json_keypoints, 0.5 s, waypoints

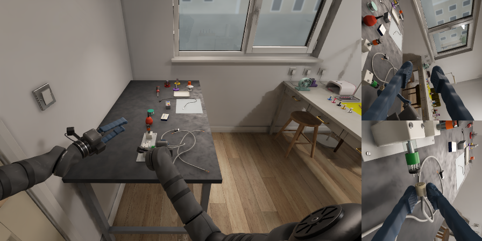R 688 -349 846, 70 -47 -54, 44 -31 84, 16. L 722 -169 1035, 44 -90 -6, -38 -24 89, 34. Camera 94 -49 1447, 70 -46 -55, -55 -83 0
{"right": {"points": [604.6, -292.4, 911.3, 680.0, -343.6, 831.1, 696.2, -354.8, 861.7]}, "left": {"points": [669.6, -60.9, 1041.6, 711.9, -175.1, 1059.1, 732.7, -161.9, 1010.6]}}

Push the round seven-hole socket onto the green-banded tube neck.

{"right": {"points": [610.0, -286.5, 910.2, 687.8, -338.9, 834.6, 697.4, -345.1, 851.5]}}
